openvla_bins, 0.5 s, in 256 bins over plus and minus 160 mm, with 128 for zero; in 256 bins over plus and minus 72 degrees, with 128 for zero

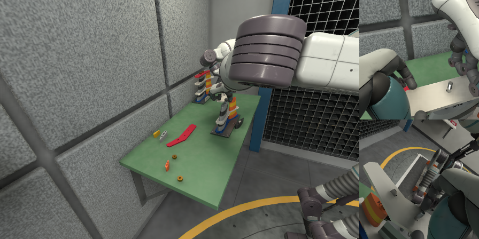R 304 -170 1042, 10 88 47, 88 15 -46, 27, tips 24 25 134, 25 89 136, 9 56 78. L 248 -114 967, 30 57 76, 86 19 -48, 27, tips 24 -25 134, 25 -90 135, 9 -54 83. Base. Camera 1422, -8 -87 -49

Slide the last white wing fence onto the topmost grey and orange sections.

128 128 128 128 128 128 63 127 110 135 125 146 135 128 128 130 128 128 128 128 128 128 26 128 128 128 128 128 128 128 128 127 128 128 128
